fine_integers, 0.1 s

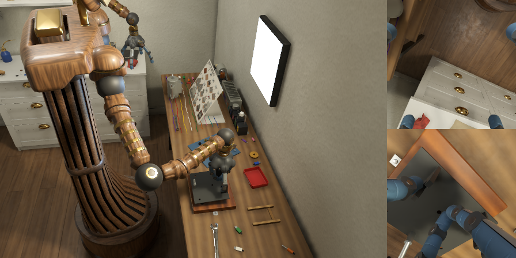R 534 -501 937, -1 0 -100, -19 -98 0, 118, tips 0 -67 178, 2 0 179, -2 71 178, -10 0 179. L 329 528 1127, 0 0 -100, -49 -87 0, 195, tips 0 110 179, 110 0 179, 0 -110 179, -110 0 179. Base. Camera 18 -1461 2166, 27 72 -64, 94 -33 2
53385,-50134,93712,-31254,2937,202,11823,0,-6675,17822,212,35,17945,-159,7109,17843,-969,41,17939,32950,52777,112723,30381,-7865,-6,19540,0,10974,17883,10980,-2,17880,-1,-10978,17881,-10982,-1,17879,0,0,0

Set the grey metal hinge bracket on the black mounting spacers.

54070,-50221,94125,-31267,2800,26,10337,0,-2074,16229,-5258,26,12209,7,603,15253,4457,47,12242,32963,52780,112730,30382,-7867,-2,19540,0,10974,17883,10981,-2,17880,-1,-10978,17881,-10984,-1,17878,5,1,1
